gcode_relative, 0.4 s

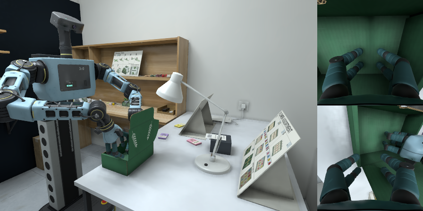R 529 -97 855, 14 44 -89, -9 90 43, 44, tips 19 -30 131, 19 30 131, -19 35 132, -19 -30 131. L 499 40 763, 0 0 -100, 0 100 0, 30, tips 19 23 131, 19 -23 131, -19 -24 131, -19 23 131. Base. Camera 1018 -640 1212, -48 85 -21, 87 49 1

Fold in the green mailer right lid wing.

T1 G91 G1 X6.2 Y2.4 Z-0.7 A-0.3 B0.0 C0.1 S44.2
T1 M100 (middle) 0.0 -3.1 -0.2
T2 G91 G1 X0.0 Y0.0 Z0.0 A0.0 B0.0 C0.0 S37.6
